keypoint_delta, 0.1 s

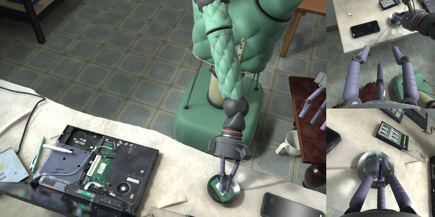R 174 852 394, -18 56 -81, -63 -70 -34, 7. L 426 702 529, -49 69 -54, -87 -36 32, 60. Camera 882, 0 77 63, 100 0 0

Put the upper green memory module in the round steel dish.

R500503501510510505491489494 L500500500
